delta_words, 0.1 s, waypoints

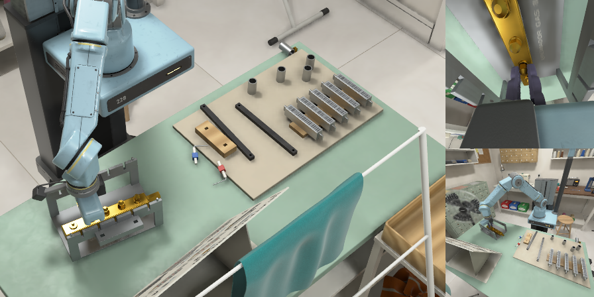R -255 1317 960, 0 100 0, 40 0 -92, 12. Camera 1369, 2 75 66, 100 -3 0

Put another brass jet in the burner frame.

R right 3 down 1 cw 36 close 12
